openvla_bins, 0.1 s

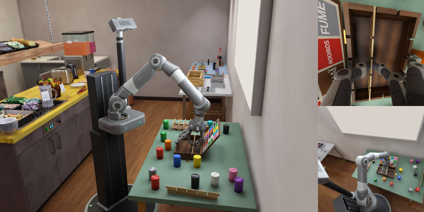R 228 245 1764, -13 93 35, -97 -19 14, 0, tips 0 -11 175, 30 108 170, 0 9 177, -30 100 175. Base. Camera 864, -3 -94 -33

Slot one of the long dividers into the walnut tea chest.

128 127 128 128 128 128 0 128 123 130 128 128 128 128 135 131 128 128 128 128 128 128
